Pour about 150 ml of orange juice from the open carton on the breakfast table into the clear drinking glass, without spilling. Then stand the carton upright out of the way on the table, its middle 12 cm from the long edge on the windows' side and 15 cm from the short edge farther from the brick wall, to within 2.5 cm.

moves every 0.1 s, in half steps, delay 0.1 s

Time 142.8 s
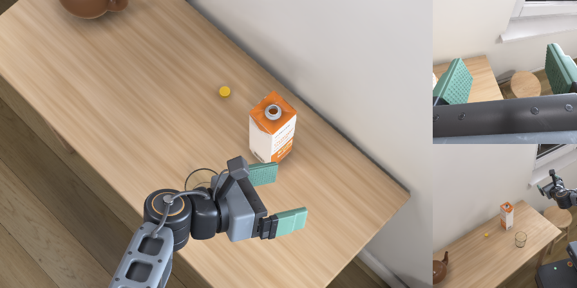C570 R518773324592529528538458418094e452724235

hold
R498504504
R494510508502498500500
R487522518504496502500
R481534527506496504500
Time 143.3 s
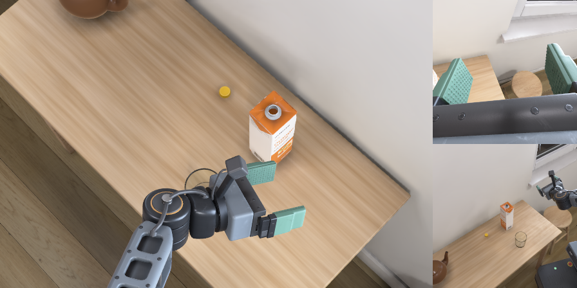C570 R517775325591529529539459418094e452724236

R475550541508494504500
R468564551510492506500
R464574555512490506500
R464576557514488506500
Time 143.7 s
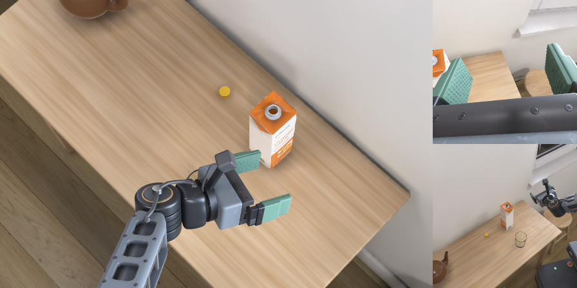C570 R512786334589530535544465417094e455723245

R466580559514488508500
R470580559514488508500
R472582557514488508500
R476582555514486508500
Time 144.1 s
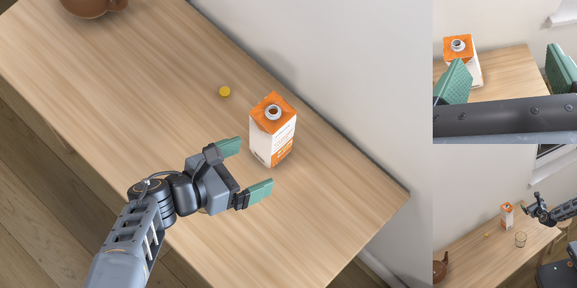C570 R504803347584531545553476418094e457726263

R480584555516486508500
R484586554516488508500
R492588552516488508500
R499586548516486506500
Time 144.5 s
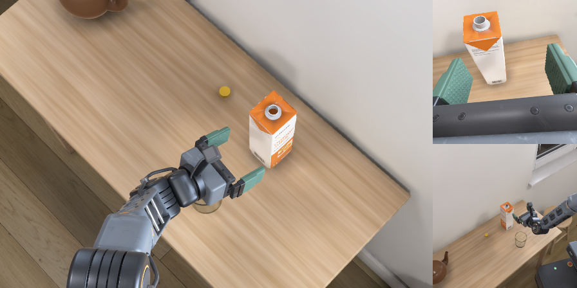C570 R500822358577530556561489422094e458734282

R505576538514488506500
R509564528510492506500
R511546518506494504500
R510528512504496502500
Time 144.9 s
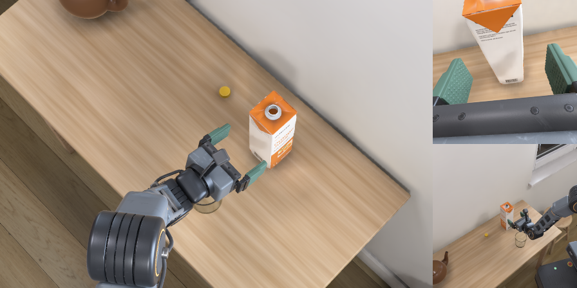C570 R501837366571528564567499426094e461745297

R506514506
hold
hold
R500500500
R506504504
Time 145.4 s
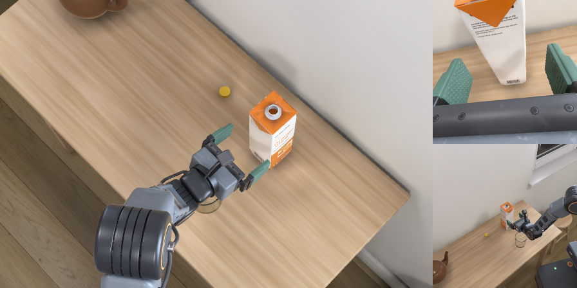C570 R502840367570528566568500427094e463748300

R512508512
R525512525
R535514535
R543516541
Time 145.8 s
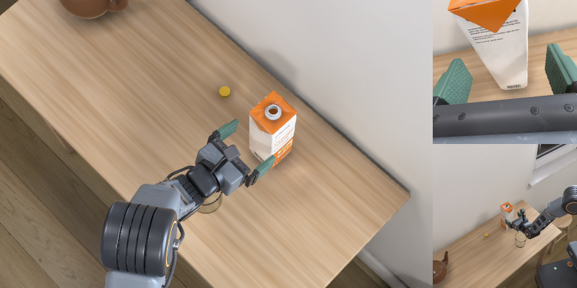C570 R506842371570528566568500427094e465751302

R543516543
R537512535
R529508527500500500479
R523504521
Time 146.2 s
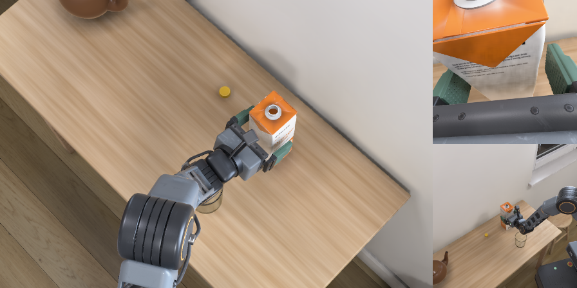C570 R515845379570528565568500427094e470757305

R518502515
R508502506
hold
hold
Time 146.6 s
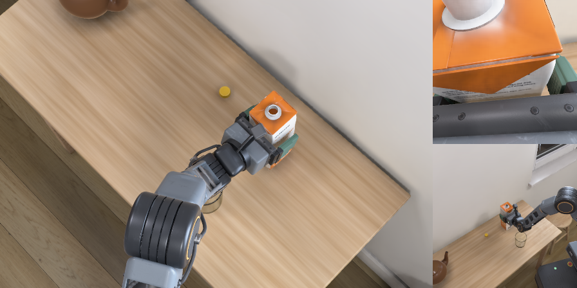C570 R518846382570528565568500427082e472759307

hold
hold
hold
R500500500500500500497
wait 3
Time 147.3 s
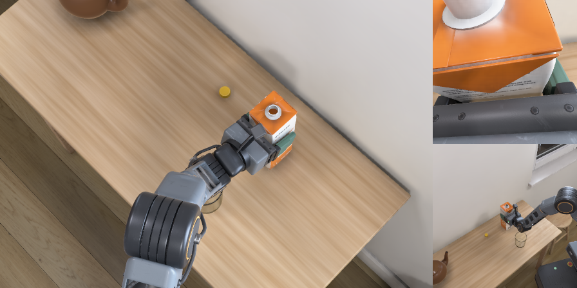C570 R517846382570528565568500427071e472759307

R500500500500500500497
hold
R500500500500500500497
hold
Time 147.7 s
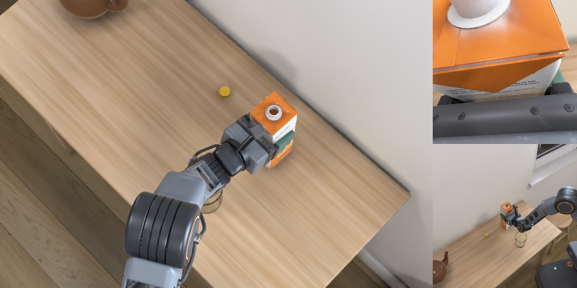C570 R517846382570528566568500427067e472759307

hold
hold
hold
hold
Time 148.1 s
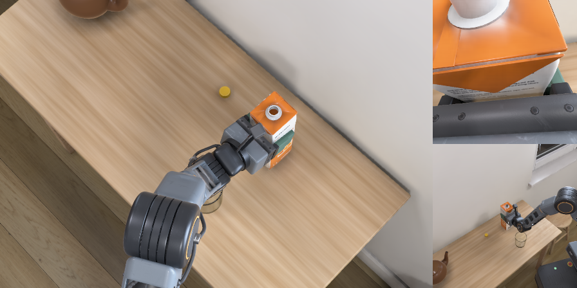C570 R517846382570528566568500427066e472759307

R502492500
R502484500
R500466500
R498454500
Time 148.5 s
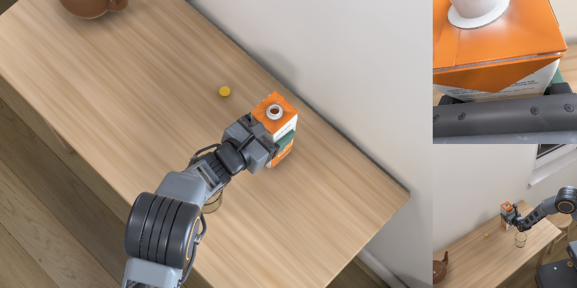C570 R518844382570528565568500427066e472758306

R498456500
R500470500
R500484500
hold
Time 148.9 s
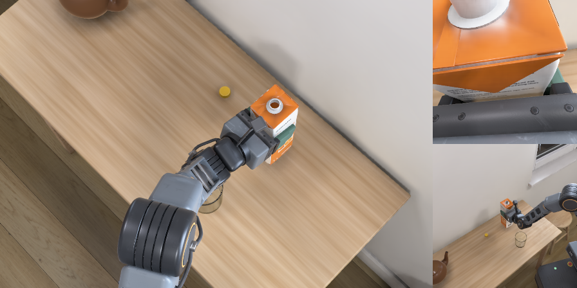C570 R517837382570528565568500427066e471753303

hold
hold
R492496498502500500500
R482496495504500502500
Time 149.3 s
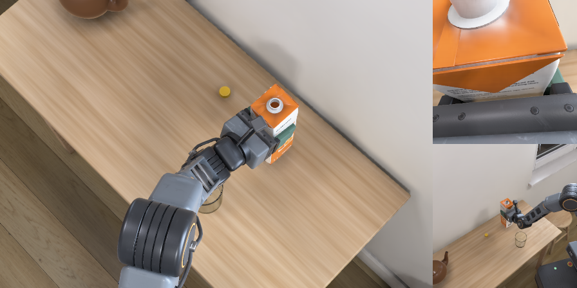C570 R517837382570528565568500427066e471753302

R468496493510500506500
R456496493514500510500
R442496490518500517500
R430494490521500521500
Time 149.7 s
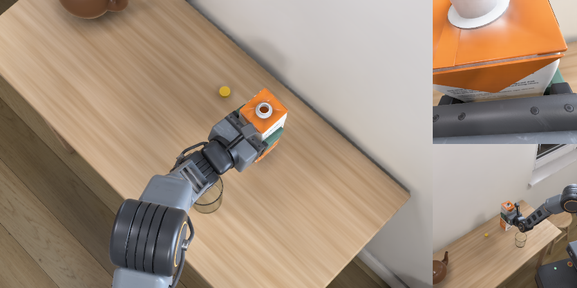C570 R510837381568527568568510427066e468752302

R422494490525500521500
R418496490527500523500
R418500490527500525500
R422502488527500525500
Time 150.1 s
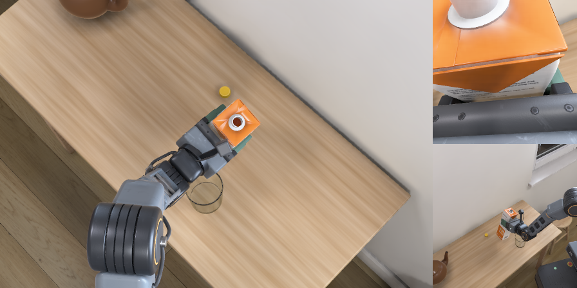C570 R493837378564526573564535432067e460749301

R426508488527500523500
R432512488527500523500
R438516488527500525500
R444520486527500525500
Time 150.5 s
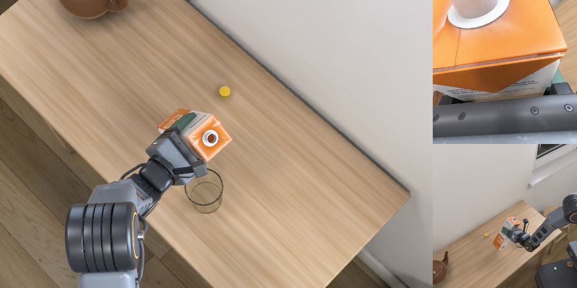C570 R478839376559522578556558441067e452750302

R454524485525500523500
R462526487523500521500
R472524487519500519500
R482520489516500514500
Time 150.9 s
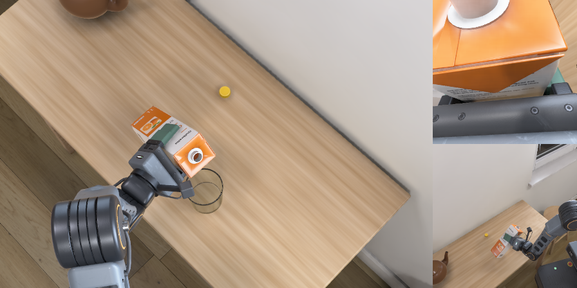C570 R468845373556518581545576453067e446755305

R490514494512500510500
R494508496508500506500
hold
R500498498
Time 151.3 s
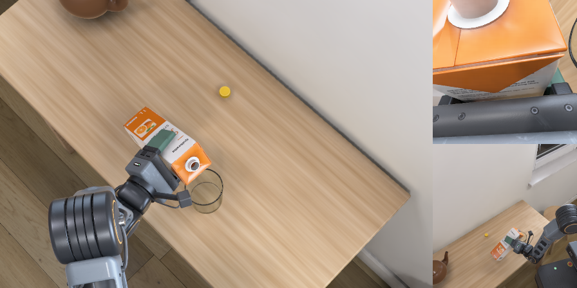C570 R466848372555516582540581458067e444758308

hold
hold
R500500500506500506500
R498504502512500510500
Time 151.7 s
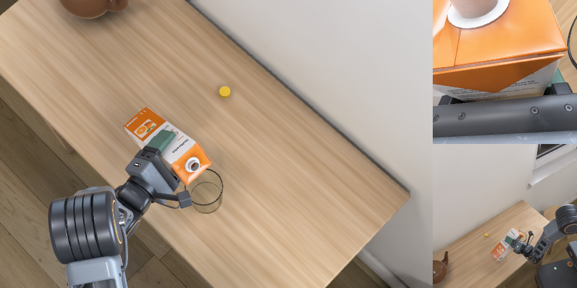C570 R466848371555516582540581458067e444758308

R496504504516500514500
R494502506518500517500
R494502506521500519500
R496504504521500519500
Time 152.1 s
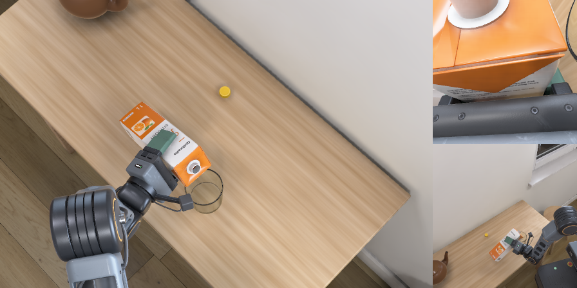C570 R466849373553513584531589467067e444761309

R498504502519500519500
R498502502518500517500
R498500502516500512500
R498498502514500510500
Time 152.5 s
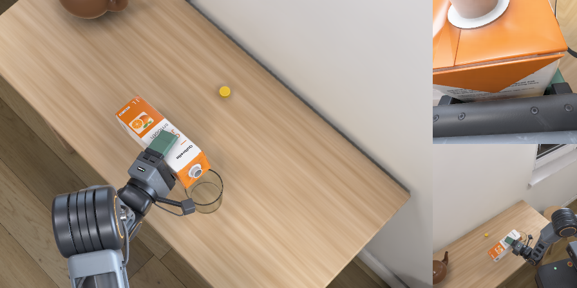C570 R465851373552508585520596479067e443764311

R498498500510500508500
R500496500508502506500
R500494498506502506500
R500494500506500506500
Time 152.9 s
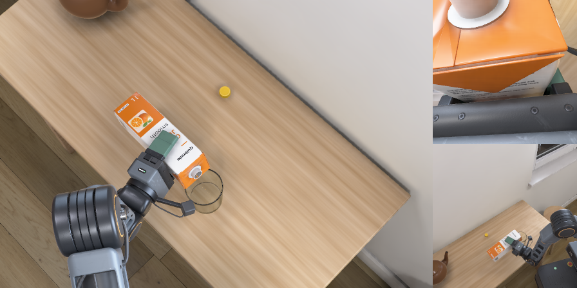C570 R465851374552506585515598484067e443765312

R500494500
R500494500504500502500
R500494498504500502500
hold
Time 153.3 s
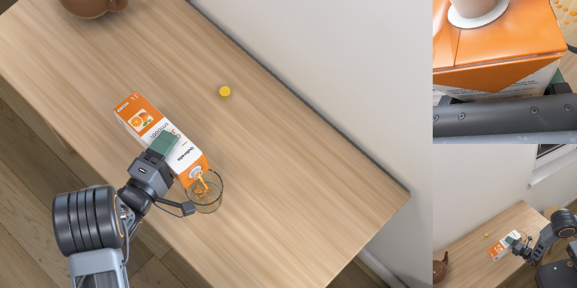C570 R465850374552505585513598486067e443765312

R500496500504500502500
hold
hold
hold
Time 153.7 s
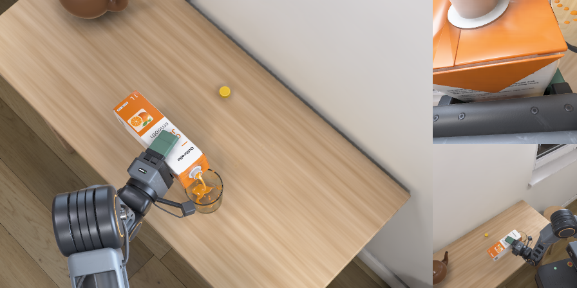C570 R465850374552505585513598487067e443765312

hold
hold
hold
hold
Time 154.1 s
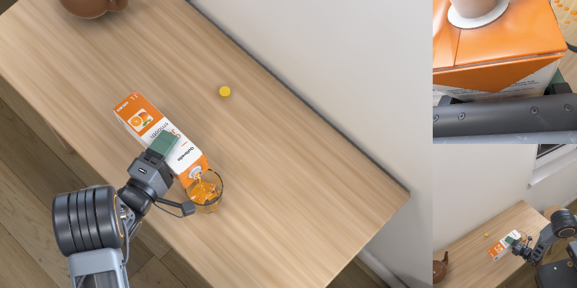C570 R465850374552505585513598487067e443765312

hold
hold
hold
hold
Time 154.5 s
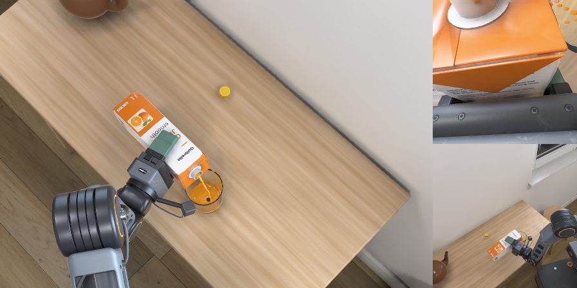C570 R465850374552505585513598487067e443765312

hold
R500496498504500504500
R500494500506500506500
R500494500506500504500
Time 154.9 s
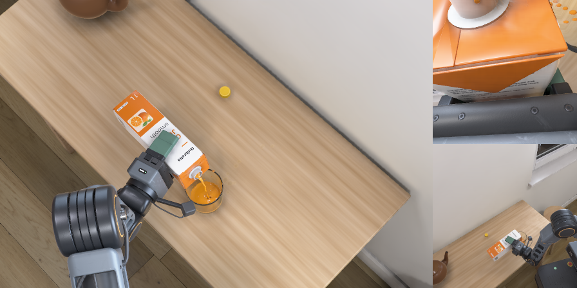C570 R465850373552505585511599487067e443765312

R500494500506500504500
hold
R500496498504500502500
R500496498504500502500
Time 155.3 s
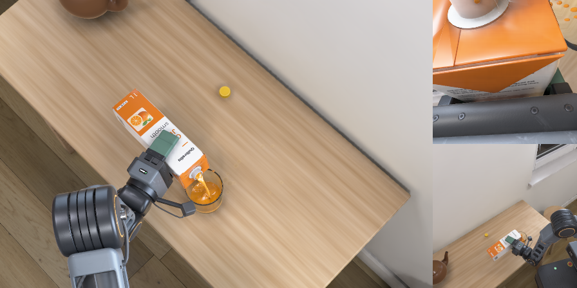C570 R465850374552504586510599489067e443765312

R500496500
hold
R500496500504500502500
hold
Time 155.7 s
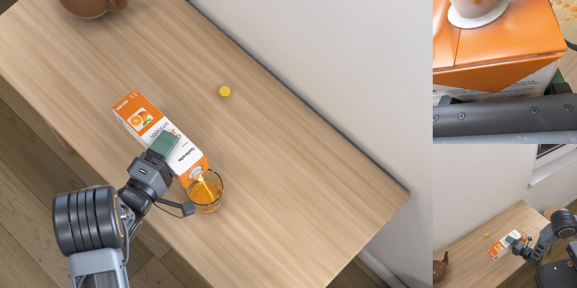C570 R465850374552504586509599490067e443765312

hold
hold
R500494500
R500494500504500504500
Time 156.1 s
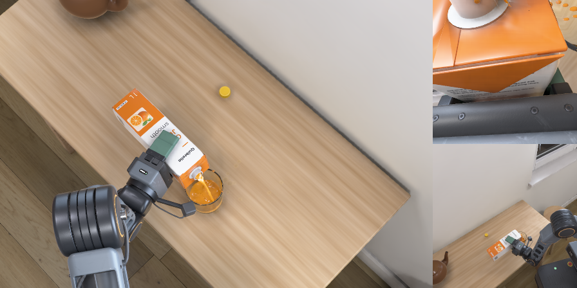C570 R465850374551503586509599491067e443765312

hold
hold
hold
hold
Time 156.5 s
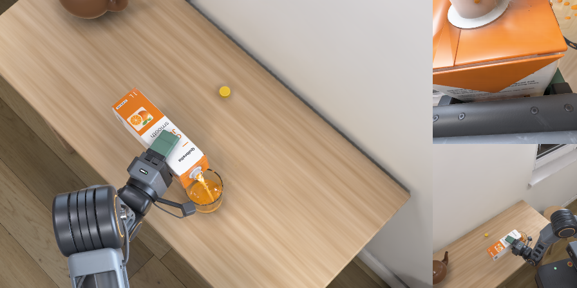C570 R465849374551503586508599492067e443765312

hold
hold
hold
hold
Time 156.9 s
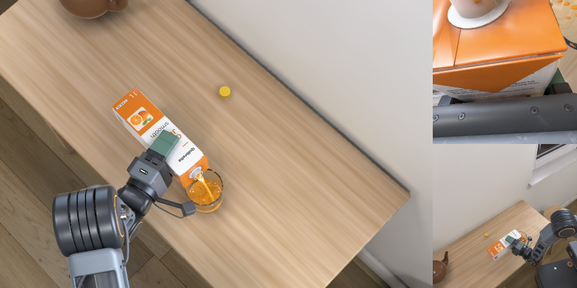C570 R465849374551503586508599492067e443765312

hold
hold
hold
hold
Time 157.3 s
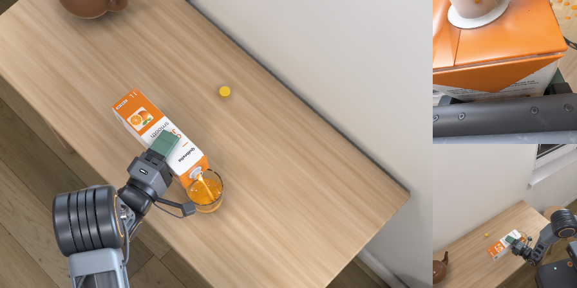C570 R465849374551503586508599492067e443765312

hold
hold
hold
R500496498504500502500
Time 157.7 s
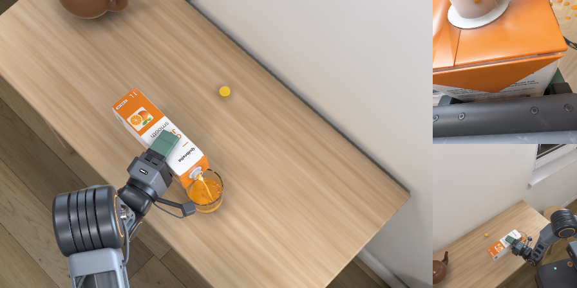C570 R465849374551503586508599492067e443765312

hold
hold
hold
hold
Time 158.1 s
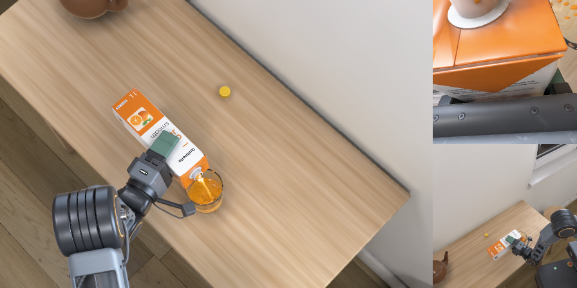C570 R465849373551503586507599493067e443765312

hold
hold
hold
hold
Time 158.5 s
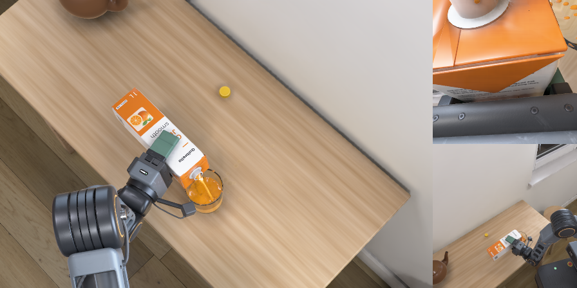C570 R465849373551503586507599493067e443765312

hold
hold
hold
hold
